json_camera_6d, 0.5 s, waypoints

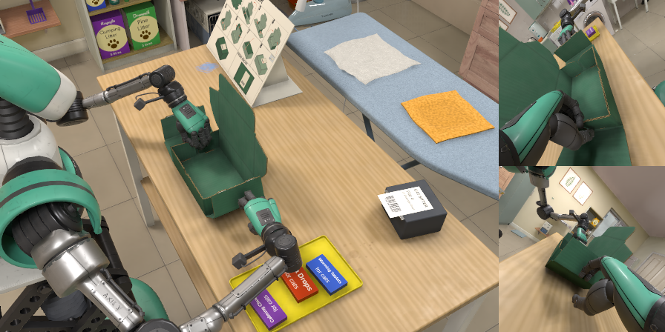R -2 131 1240, -19 20 96, -33 -94 13, 38, tips 15 28 124, 21 80 125, 3 81 125, -9 35 64, -20 35 59. L -161 -55 1436, 8 70 71, -71 -46 53, 4, tips 20 -25 125, 21 -36 94, 3 -53 124, -12 -59 121, -15 -42 98. Base. Camera 1026, -3 -70 -71
{"right": {"position": [-0.002, 0.131, 1.240], "rotation": [-0.927, 0.289, -0.241, -0.326, -0.936, 0.131], "gripper": 0.038, "thumb": [0.015, 0.028, 0.124], "index": [0.021, 0.080, 0.125], "middle": [0.003, 0.081, 0.125], "ring": [-0.009, 0.035, 0.064], "little": [-0.020, 0.035, 0.059]}, "left": {"position": [-0.161, -0.055, 1.436], "rotation": [-0.696, 0.549, -0.463, -0.714, -0.458, 0.529], "gripper": 0.004, "thumb": [0.020, -0.025, 0.125], "index": [0.021, -0.036, 0.094], "middle": [0.003, -0.053, 0.124], "ring": [-0.012, -0.059, 0.121], "little": [-0.015, -0.042, 0.098]}, "base": [0.000, 0.000, 0.000]}

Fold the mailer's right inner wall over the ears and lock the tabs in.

{"right": {"position": [-0.027, 0.075, 1.253], "rotation": [-0.927, 0.284, -0.243, -0.263, -0.958, -0.118], "gripper": 0.039, "thumb": [0.015, 0.027, 0.124], "index": [0.021, 0.082, 0.125], "middle": [0.004, 0.080, 0.125], "ring": [-0.010, 0.034, 0.064], "little": [-0.019, 0.035, 0.059]}, "left": {"position": [-0.160, -0.047, 1.448], "rotation": [-0.697, 0.522, -0.491, -0.716, -0.472, 0.515], "gripper": 0.000, "thumb": [0.020, -0.025, 0.125], "index": [0.017, -0.024, 0.092], "middle": [0.004, -0.063, 0.125], "ring": [-0.013, -0.062, 0.122], "little": [-0.024, -0.052, 0.106]}, "base": [0.000, 0.000, 0.000]}
